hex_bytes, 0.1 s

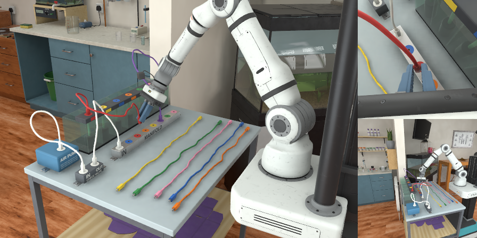R -133 566 1237, -47 84 -28, -52 0 86, 13. Camera 671, 1 42 91, 100 -2 0

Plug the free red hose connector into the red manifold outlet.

7C380A86A7F584E7F3FFF
